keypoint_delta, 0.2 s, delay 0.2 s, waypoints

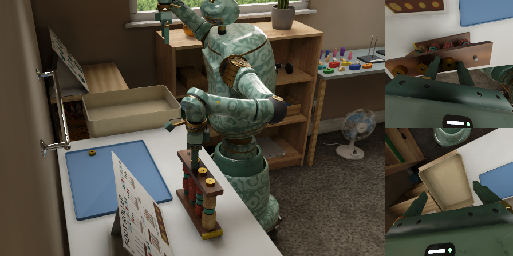R -118 522 1848, -1 100 0, 16 0 -99, 110. L 14 734 1148, 0 100 0, 5 0 100, 42. Base. Camera 933, 0 47 88, 100 -1 0

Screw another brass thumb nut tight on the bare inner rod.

R499500501503501499501499498 L501500499481499499517499503 B500500500
